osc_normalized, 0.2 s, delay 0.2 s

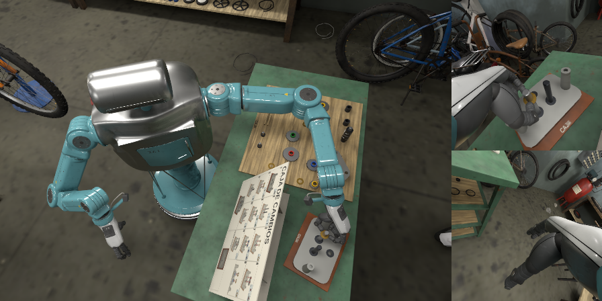R 425 -226 17, -10 0 -100, 100 0 -10, 96, tips 15 -12 123, 21 106 124, 4 106 125. L 624 456 105, 13 -32 -94, -88 -48 4, 11, tips 18 -28 107, 18 -64 108, 7 -43 65. Base. Camera 741 138 1026, -49 8 -87, 26 96 -6

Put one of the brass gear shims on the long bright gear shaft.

[0.000, 0.000, 0.000, 0.000, 0.000, 0.000, -1.00, 0.000, 0.000, 0.000, 0.000, 0.000, 0.000, 0.000, 0.000, 0.000, 0.001, 0.001, -0.162, 0.000, 0.000, 0.000, 1.00, 0.000, 0.000, 0.000, 0.000, 0.000, 0.000, 0.000, 0.000, 0.000, 0.000, 0.000, 0.000]
